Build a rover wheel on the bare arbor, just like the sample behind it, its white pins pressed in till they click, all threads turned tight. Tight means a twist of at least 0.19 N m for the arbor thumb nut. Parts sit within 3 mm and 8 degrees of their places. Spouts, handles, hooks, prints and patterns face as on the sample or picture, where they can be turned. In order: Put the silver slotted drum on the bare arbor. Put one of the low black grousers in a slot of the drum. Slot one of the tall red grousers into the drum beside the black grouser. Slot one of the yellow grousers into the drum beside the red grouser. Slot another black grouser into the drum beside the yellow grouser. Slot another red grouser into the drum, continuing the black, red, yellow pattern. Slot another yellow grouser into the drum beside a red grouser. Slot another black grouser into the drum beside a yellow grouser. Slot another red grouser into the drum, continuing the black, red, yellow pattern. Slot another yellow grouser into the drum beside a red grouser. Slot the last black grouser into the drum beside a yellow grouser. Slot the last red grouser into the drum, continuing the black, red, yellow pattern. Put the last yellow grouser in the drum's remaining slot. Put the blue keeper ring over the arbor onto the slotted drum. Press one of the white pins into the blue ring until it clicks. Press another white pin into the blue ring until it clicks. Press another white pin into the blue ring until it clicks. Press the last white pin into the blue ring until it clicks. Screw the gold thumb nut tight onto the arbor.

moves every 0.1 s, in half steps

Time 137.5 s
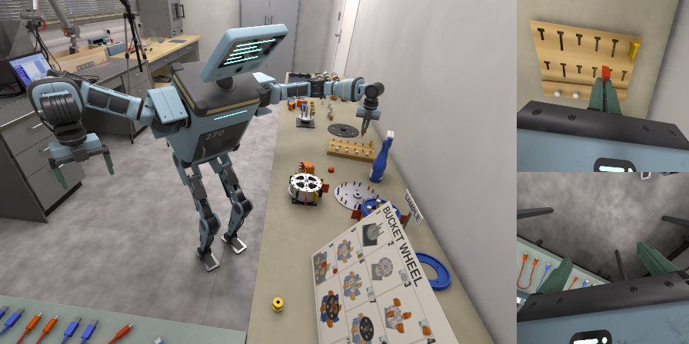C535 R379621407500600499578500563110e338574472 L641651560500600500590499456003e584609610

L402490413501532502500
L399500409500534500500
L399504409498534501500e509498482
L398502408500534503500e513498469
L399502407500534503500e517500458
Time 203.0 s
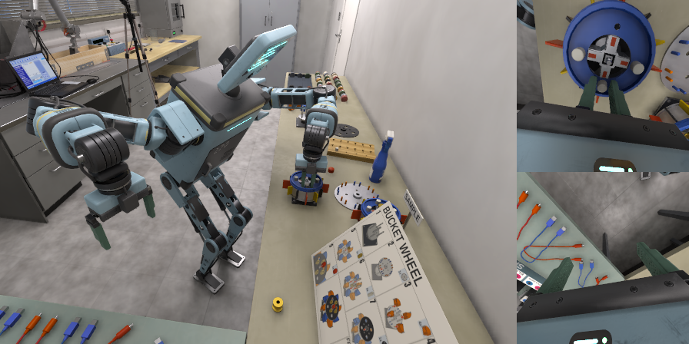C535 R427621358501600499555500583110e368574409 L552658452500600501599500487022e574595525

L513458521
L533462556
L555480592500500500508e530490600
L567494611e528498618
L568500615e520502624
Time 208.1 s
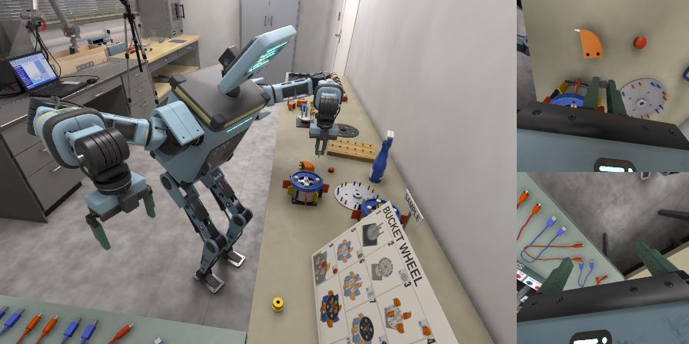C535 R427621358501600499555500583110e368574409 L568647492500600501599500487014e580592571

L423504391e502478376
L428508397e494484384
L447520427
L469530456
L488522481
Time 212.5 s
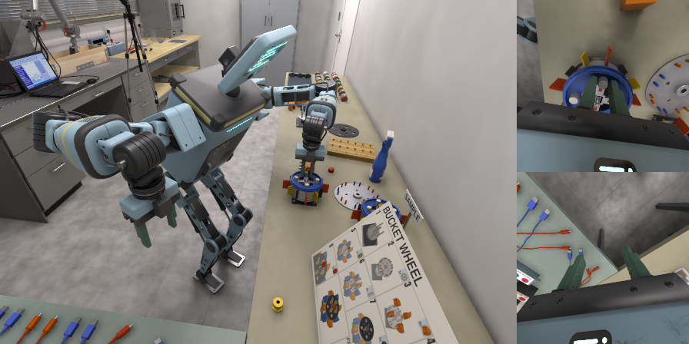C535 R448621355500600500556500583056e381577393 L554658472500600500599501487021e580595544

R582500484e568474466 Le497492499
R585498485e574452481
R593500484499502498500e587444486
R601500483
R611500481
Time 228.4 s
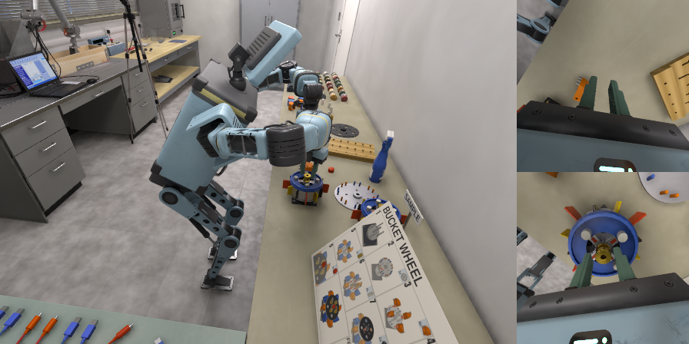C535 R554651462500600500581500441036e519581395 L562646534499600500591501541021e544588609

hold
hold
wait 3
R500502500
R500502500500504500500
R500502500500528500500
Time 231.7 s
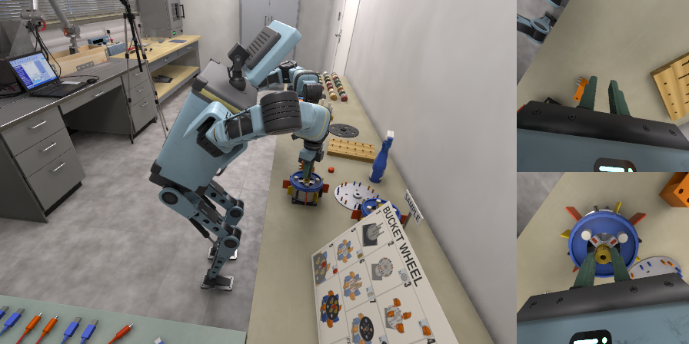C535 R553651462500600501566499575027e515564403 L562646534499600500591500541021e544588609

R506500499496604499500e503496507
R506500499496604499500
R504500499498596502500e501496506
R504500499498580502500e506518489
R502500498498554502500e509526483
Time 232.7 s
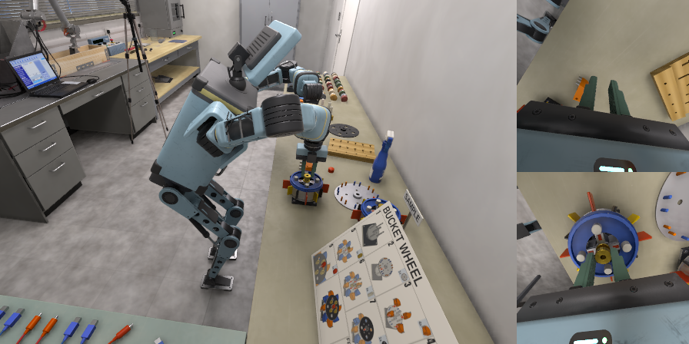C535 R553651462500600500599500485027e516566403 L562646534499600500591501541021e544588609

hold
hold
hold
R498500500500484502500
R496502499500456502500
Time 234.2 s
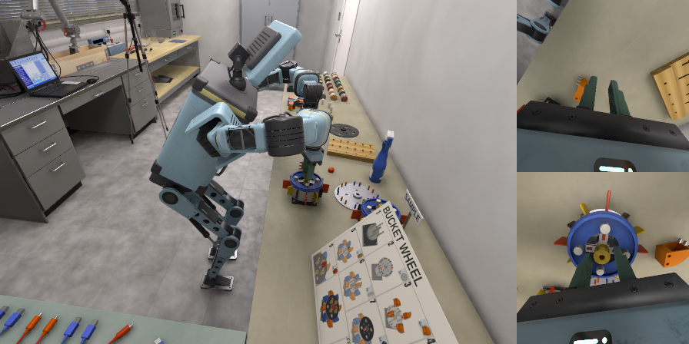C535 R553652462500600500470500595037e518576397 L562646533499600500591501541021e544588609

R500500500500384500500
R500500498500384500500
R500500500502384500500e505518497
R500500500502386502500
R500500500500386500500e505518497
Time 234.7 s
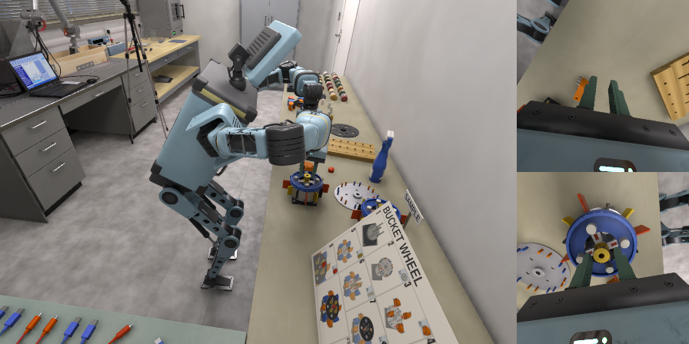C535 R553652462500600500402500518037e519581395 L562646534499600500591501541021e544588609

R500500502500384500500
R500502500502386500500
R500500500502386500500e501514494
R500500500502384500500
R500500500502384500500
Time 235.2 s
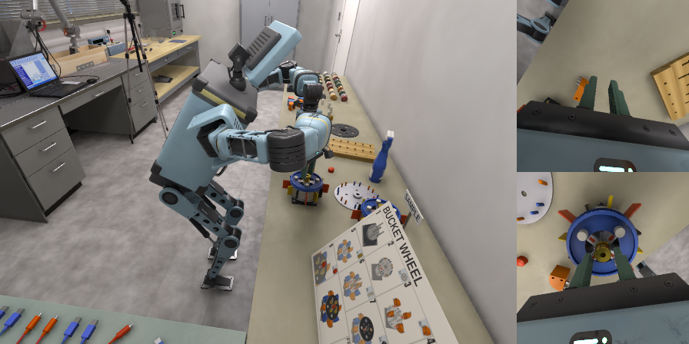C535 R553652462500600500438500422037e519585394 L562646533499600500591501541021e544589609

R500500500502386500500e503516496
R500500500500386500500
R500500500500384500500
R500500502502384500500e502510498
R500500500502394500500
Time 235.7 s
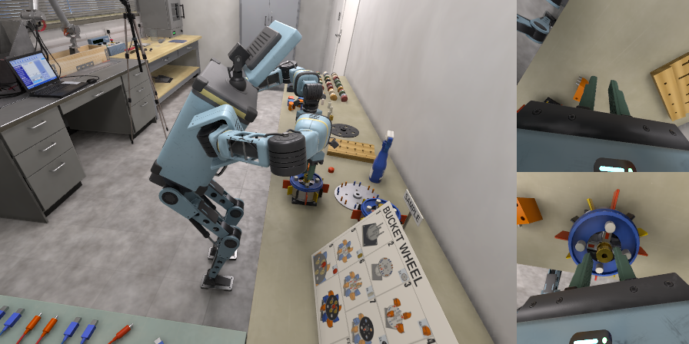C535 R553651462500600500540500408037e520588394 L562646534499600500591501541021e544589609

R500500498502414500500
R500500500502442500463
R500500500500474500500
R500500500
R495500503
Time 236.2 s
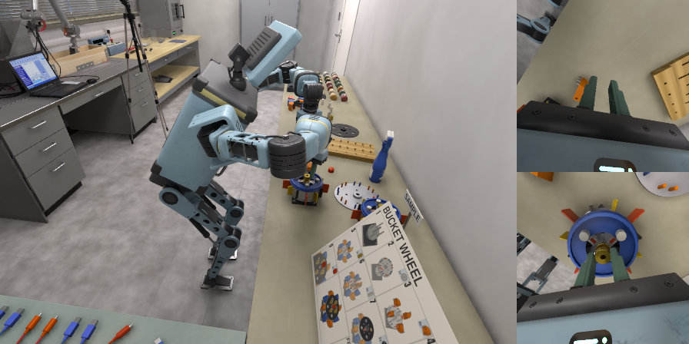C535 R554652462500600500576500435026e520588393 L562646533499600500591501541021e544589609

hold
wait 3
Re502510498
R495502503500504502500
R495502503500528502500
R495502503500556500500
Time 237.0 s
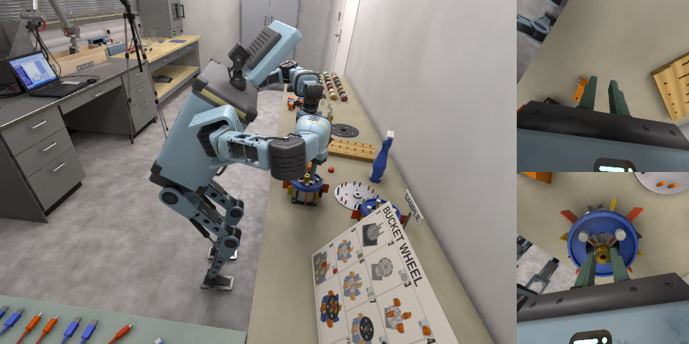C535 R554652462500600500571500429026e520589393 L562646533499600500591501541021e544588609

R495502503500580500500
R495502503500598500500e499490504
R495502503498608500500
R495502503498608502500e501492504
R495502505498608502500
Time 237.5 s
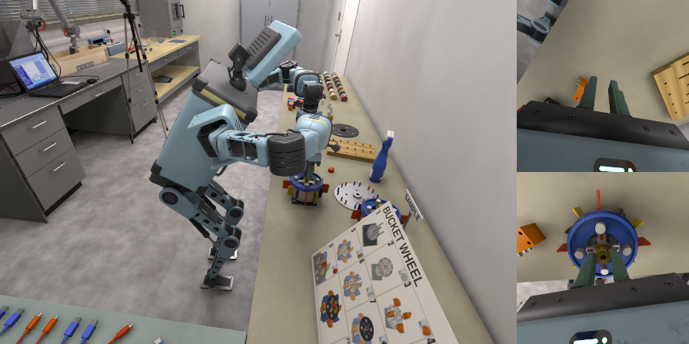C535 R554652461500600501491501400026e519587393 L562646533499600500591501541021e544589609

R495502505498608502500e501490504
R495502505498610502500
R495502505498610502500e501486506
R495502505498610502500
R495502505498608502500e504488511
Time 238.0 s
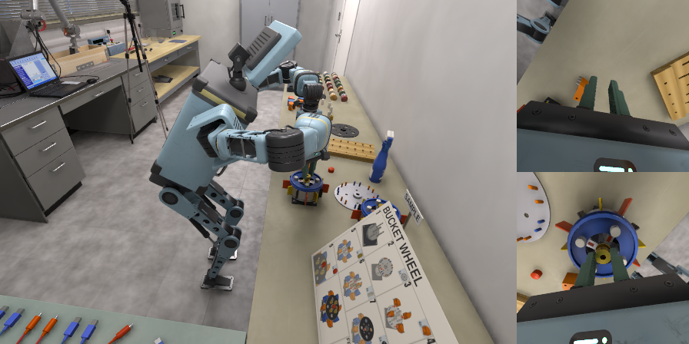C535 R554652461501600501411501455026e518584394 L562646533499600500591501541021e544589609

R497502508498608502500
R497502508498610502500e505488509
R497502508500610502500e503488509
R497500506500608502500e501490506
R499500506500608502500
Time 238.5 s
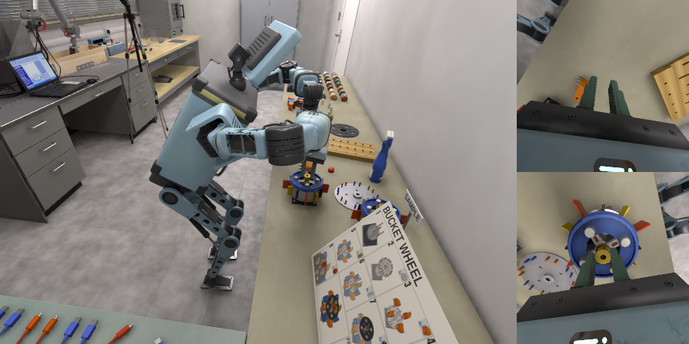C535 R553652461501600500414501550026e518581395 L562646533499600500591501541021e544589609

R499500506500610502500
R499500506500610500500
R499500506500610500500e501486508
R499500504500608500500
R501500504498608500500
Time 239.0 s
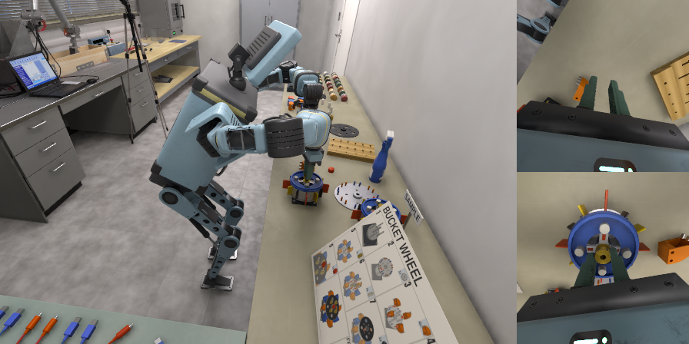C535 R553652462501600500496500600026e517576397 L562646533499600500591501541021e544588609

R501500504498608500500e500484510
R501500504498610500500
R500500502498610500500
R500500502498610502500
R500500502498610502500e500480514
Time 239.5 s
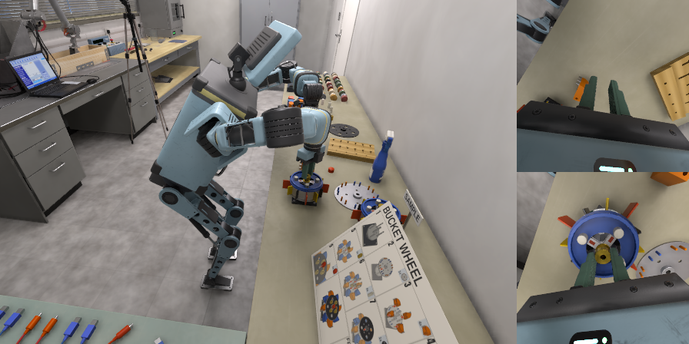C535 R553652462501600501582499557026e517571399 L562646533499600500591501541021e544588609

R500500502498604502500
R500500500498590502500
R498500500498570502500
R498500500498540502500
hold
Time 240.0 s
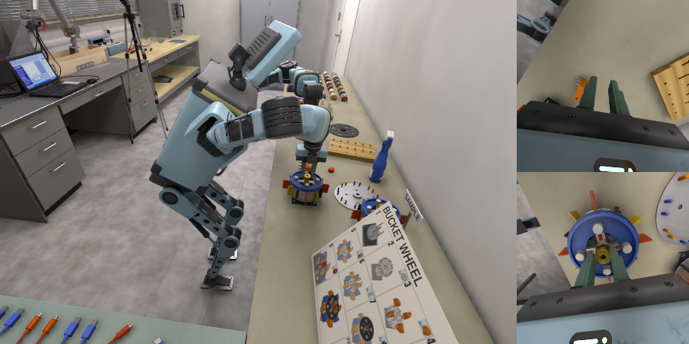C535 R553652462501600501599499489026e516566402 L562646534499600500591501541021e544588609

hold
R498500500498500502511
hold
hold
hold
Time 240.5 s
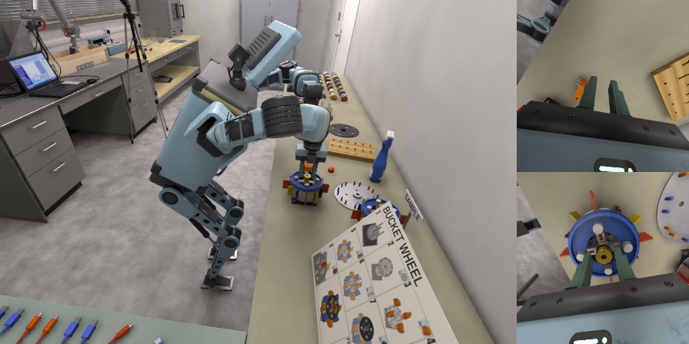C535 R553652462500600500599500488037e516566402 L562646534499600500591501541021e544588609

R500500500500496502500
R500500500500472500500e503512492
R500500500500442500500
R500500500500414500500
R500500500502396500500
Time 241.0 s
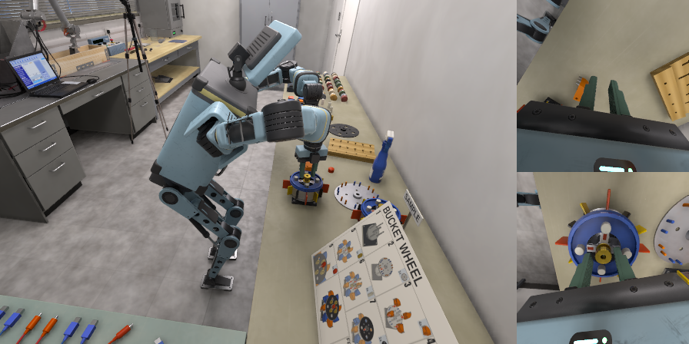C535 R553652462500600500596500527037e517569401 L562646533499600500591501541021e544588609

R500500500502386500500e504526487
R500500500502384500500
R500502500500386502500
R500502500500386500500e505522493
R500500500502386500500
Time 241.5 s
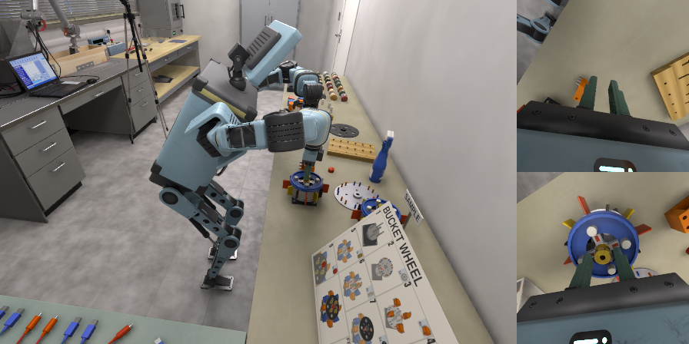C535 R553652462500600500522500598037e518575398 L562646534499600500591501541021e544588609

R498500500502386500500
R500498500502384500500e503518492
R500500500500384500500
R502502500500386500500
R500502502502386500500e503518494
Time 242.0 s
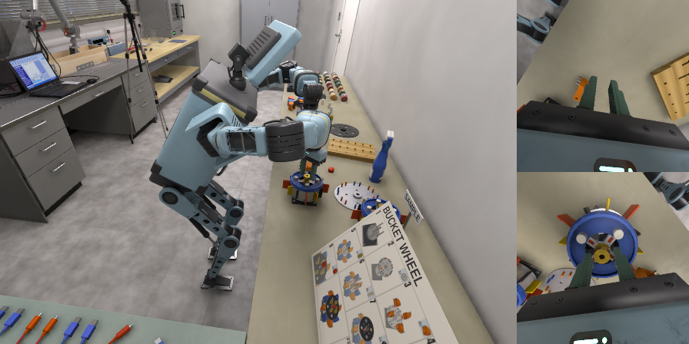C535 R553652462500600500424500565037e518579396 L562646534499600500591501541021e544588609

R500500500502386500500
R500500500500384500500e503516494
R500498500500384500500
R500500500500386500500
R500500500502386500500e503516496
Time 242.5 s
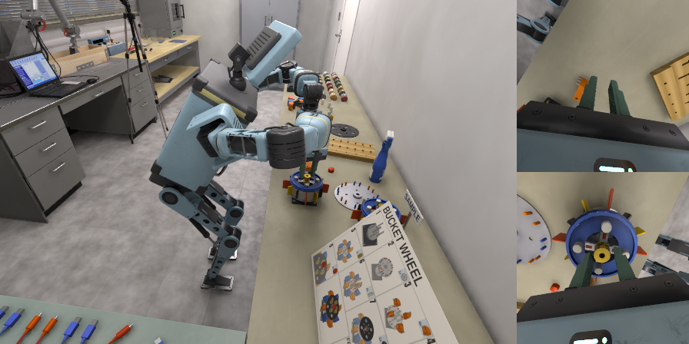C535 R553652462500600500407500464037e519583395 L562646534499600500591501541021e544588609

R500500500502384500500
R500500500502386500500
R500500500500386500500e504514499
R500500500500384500500
R500502500502384500500
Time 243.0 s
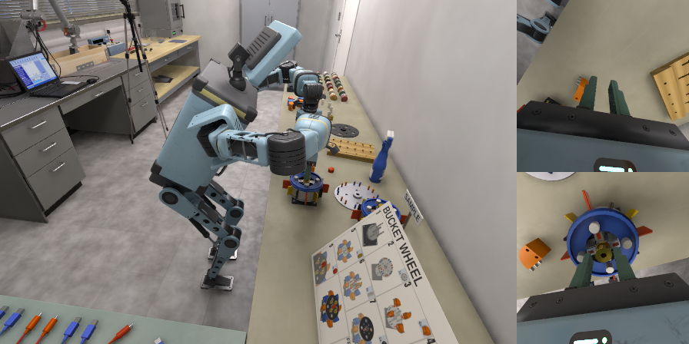C535 R553652462500600500488500401037e520587394 L562646534499600500591501541021e544588609

R500500500502386500500e502514498
R500500500502390500500
R500500500500404500500
R500500500500426500464
R500500502500458500500
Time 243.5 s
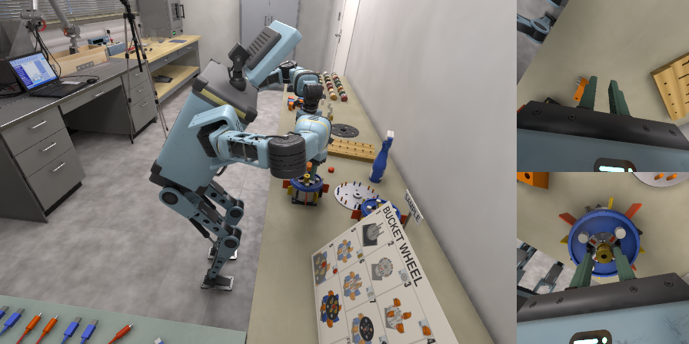C535 R553652462500600500572500431034e520589393 L562646534499600500591501541021e544589609

R500500500
hold
hold
hold
R495500503502528502500e500506498
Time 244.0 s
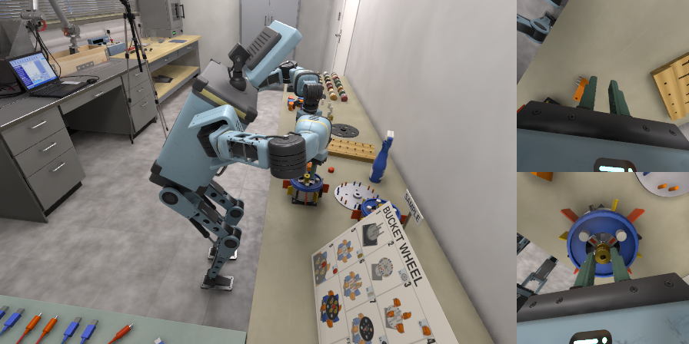C535 R554652462501600499575499434026e520589393 L562646533499600500591501541021e544589609

R495500503500558502500
R495500503500582500500
R495500503500598500500e498494500
R495500503500608500500
R495500503500610500500
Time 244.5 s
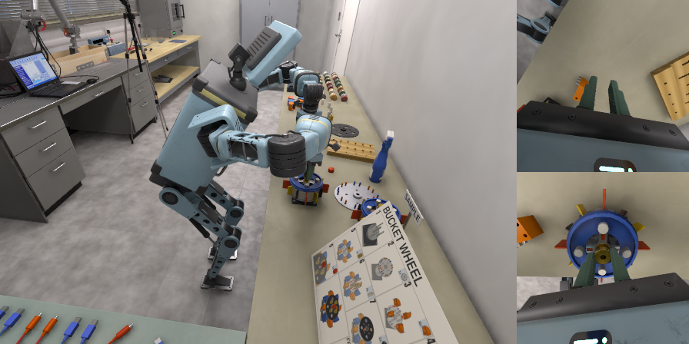C535 R554652461500600500501500400026e520588393 L562646533499600500591501541021e544588609

R495500503498608500500e500492502
R495500503498608500500
R495500505498610502500
R495500505498610502500
R495500505498608502500e501486506
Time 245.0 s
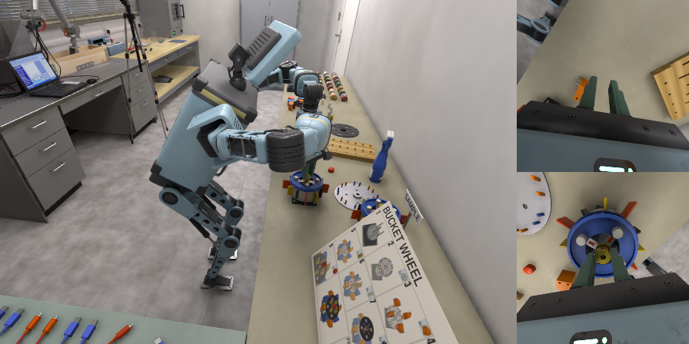C535 R554652461501600501416501445026e519584394 L562646533499600500591501541021e544588609

R495500505498608502500
R497500506498610502500e503490507
R497500506500610502500
R497500506500608502500
R497500506500610502500e501486506
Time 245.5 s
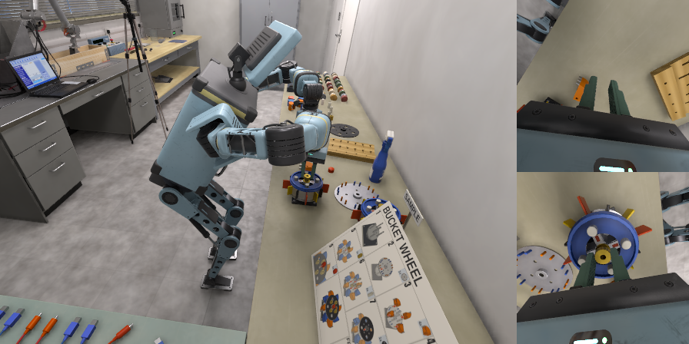C535 R553652461501600500409501541026e518581395 L562646533499600500591501541021e544589609

R499498506500610502500
R499498506500610500500
R499498504500608500500e497488504
R499498504500608500500
R499498504500608500500
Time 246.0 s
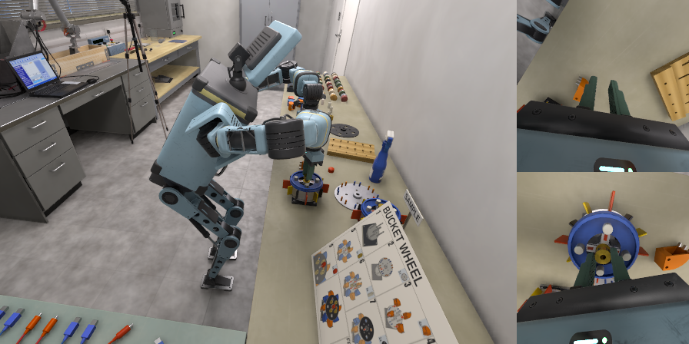C535 R553652461500600500485500599026e518577396 L562646533499600500591501541021e544588609

R499498504500610500500e497482508
R500498502498610500500
R500498502498610500500
R500498502498610500500e498482510
R500498502496608499500
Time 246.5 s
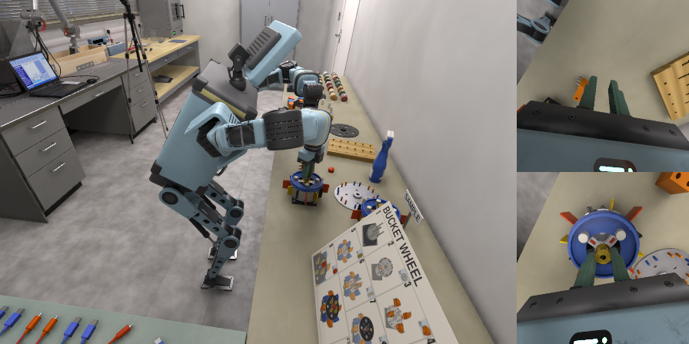C535 R553652462500600501576499565026e517573398 L562646533499600500591501541021e544588609

R500498500496608499500
R500498500496604501500e498478514
R500498500498588502500
R498498500498568502500
R498498500498540502500
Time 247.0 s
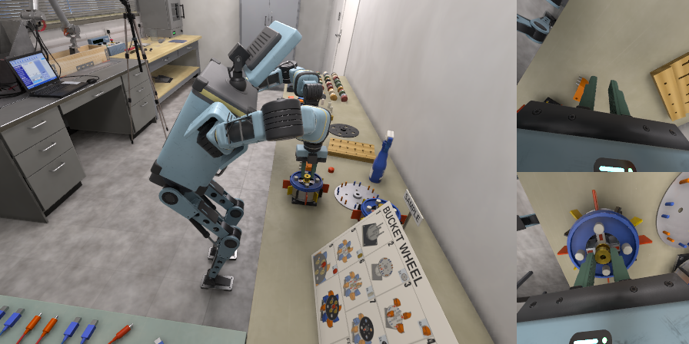C535 R553652462501600501600499491026e516568401 L562646534499600500591501541021e544589609

hold
hold
hold
R498498500500500502510
hold
hold
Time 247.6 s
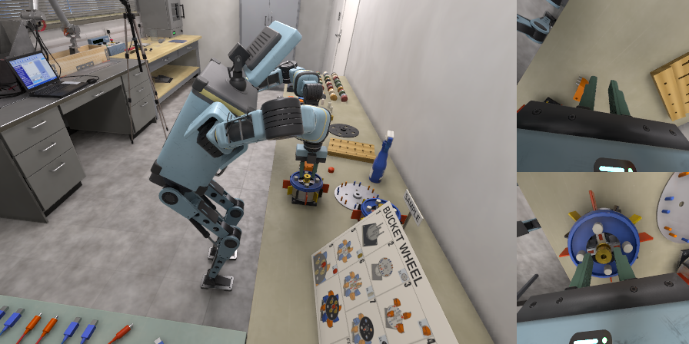C535 R553652462500600500599500488036e516567402 L562646534499600500591501541021e544589609

hold
R500500500500484500500
R500502500500456500500
R500502500500428500500
R500502500500404500500e506524487
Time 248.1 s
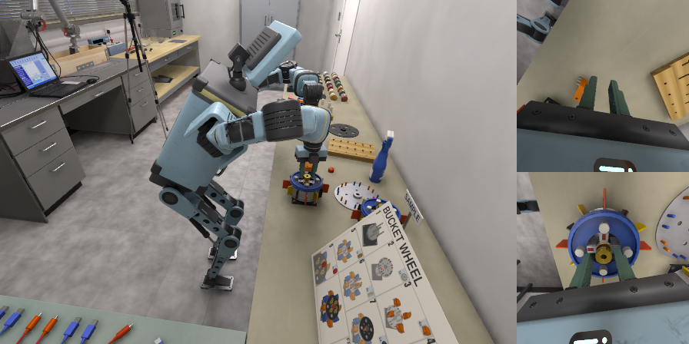C535 R553652462500600500598500519036e516569401 L562646534499600500591501541021e544589609

R500500500500390502500
R500500500502386502500
R500500500502386500500
R500500500502384500500e504524489
R500500500500384500500
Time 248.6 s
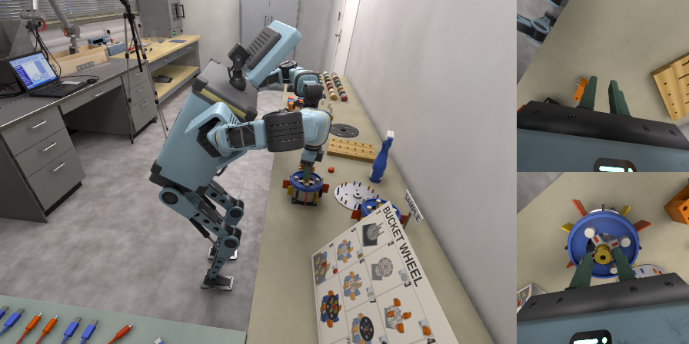C535 R553652462500600500532500595036e518575398 L562646534499600500591501541021e544588609

R500500500502384500500
R500500502502386500500e503520492
R500502500502386500500
R500500500500386500500
R500500500500386500500e505516497
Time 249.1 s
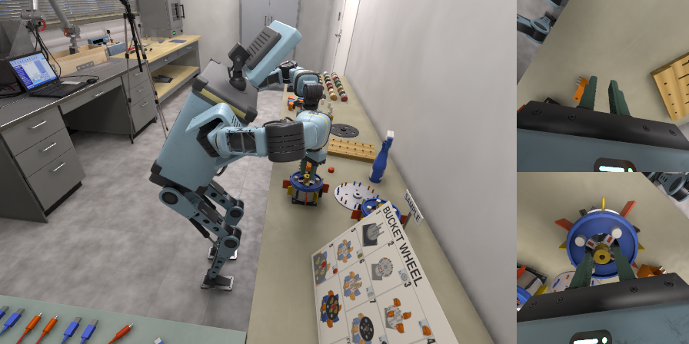C535 R553652462500600500432500573036e518579396 L562646533499600500591501541021e544588609

R500500500500384500500
R500500500502384500500
R500500500502386500500e501514494
R500500500502386500500
R500500500500386500500e505518497
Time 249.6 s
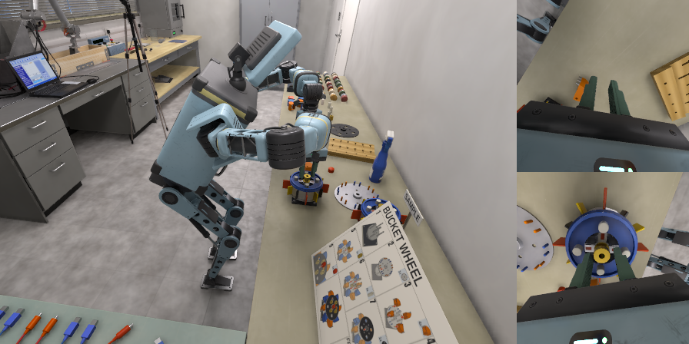C535 R553652462500600500403500474036e519583394 L562646534499600500591501541021e544588609

R500500500500384500500
R500502500502384502500
R500500500502386500500
R500500500502386500500e503516496
R500500500502384500500
